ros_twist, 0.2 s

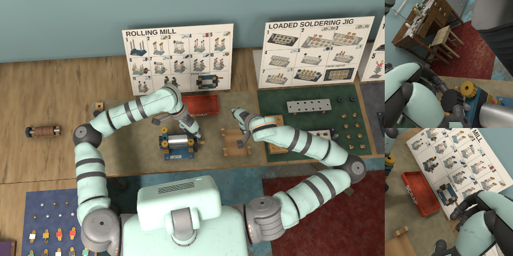R 413 -219 210, -1 0 -100, 93 35 -1, 23, tips 13 15 90, 13 64 92, 5 37 62. L 405 -49 167, 0 -1 -100, 61 80 -1, 14, tips 19 -21 91, 14 -57 92, 5 -38 53. Base. Camera 19 -16 1364, 32 -3 -95, -8 -100 1

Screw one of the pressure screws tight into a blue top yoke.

right_twist: {linear: {x: 0.000, y: 0.000, z: 0.000}, angular: {x: 0.00, y: 0.00, z: 0.00}}
right_gripper: {position: 0.023}
right_thumb: {thumb_x: 0.000, thumb_y: 0.000, thumb_z: 0.000}
right_index: {index_x: 0.000, index_y: 0.000, index_z: 0.000}
right_middle: {middle_x: 0.000, middle_y: 0.000, middle_z: 0.000}
left_twist: {linear: {x: -0.002, y: -0.002, z: 0.000}, angular: {x: 0.01, y: 0.00, z: -0.58}}
left_gripper: {position: 0.000}
left_thumb: {thumb_x: 0.000, thumb_y: 0.000, thumb_z: 0.000}
left_index: {index_x: 0.000, index_y: 0.000, index_z: 0.000}
left_middle: {middle_x: 0.000, middle_y: 0.000, middle_z: 0.000}
cmd_vel: {linear: {x: 0.000, y: 0.000}, angular: {z: 0.00}}
